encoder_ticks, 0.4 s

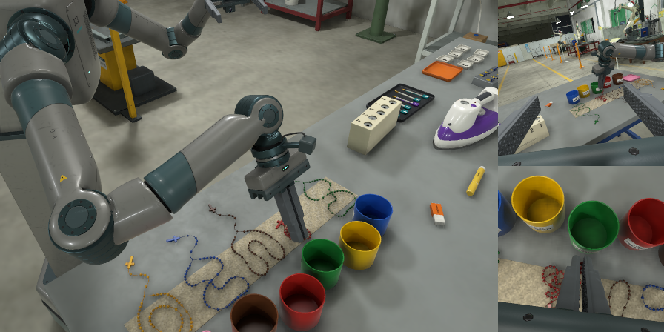R joints 38 64 -27 109 -132 103 75, 582 -573 63, 27 -34 -90, -79 -62 0, 5. L joints 40 32 -16 120 -79 62 -29, 559 58 304, 17 -98 -7, -98 -17 -7, 128. Torso joints 685. Camera 407 -1071 660, 11 77 -63, 99 -15 -1
2477,2778,1739,3286,545,3223,2899,5,2503,2407,1870,3410,1144,2751,1723,128,685

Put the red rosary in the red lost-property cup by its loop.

2741,2817,1593,3278,671,3306,2915,0,2502,2407,1870,3410,1145,2751,1723,128,685
